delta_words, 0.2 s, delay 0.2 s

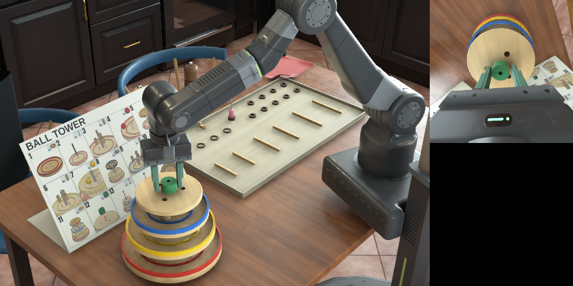R -117 944 1270, 1 100 0, -97 0 -25, 44. Base. Camera 1152, 0 55 84, 100 1 0

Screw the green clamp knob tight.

R down 1 near 1 ccw 51 B500500500
